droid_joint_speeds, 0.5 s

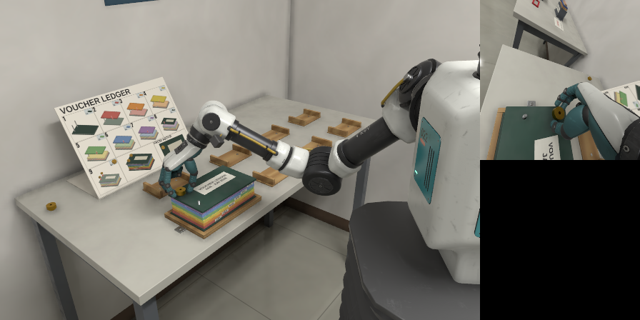R joints 31 26 91 40 -85 -21, 566 -346 93, 0 -1 -100, 91 41 0, 30, tips 15 25 124, 24 69 125, 6 69 125, -10 40 66, -21 40 59. Torso joints 333. Base. Camera 295 556 651, 11 -89 -45, -99 -11 -2

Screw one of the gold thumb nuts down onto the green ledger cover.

[0.66, -0.07, -1.02, 0.41, -0.68, -1.80, 0.69, 0.000, 0.000, 0.000, 0.000, 0.000, 0.000, 0.000, 0.000, 0.000, 0.000, 0.000, 0.000, 0.000, -0.002, 0.001, 0.000, 0.000, 0.000, 0.000]
